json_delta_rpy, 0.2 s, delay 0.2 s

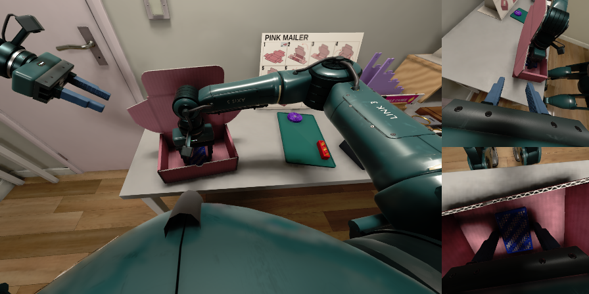R 414 9 18, 0 1 -100, -4 100 1, 74. L 489 225 210, 2 -72 -70, -100 -3 0, 45. Base. Head -10 49. Camera 106 -14 418, 64 -12 -76, -18 -98 0

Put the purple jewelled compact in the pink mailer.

{"right": {"position": {"x": -1.7, "y": -0.4, "z": 25.4}, "rotation": {"roll": 0.1, "pitch": -2.3, "yaw": 0.0}}}
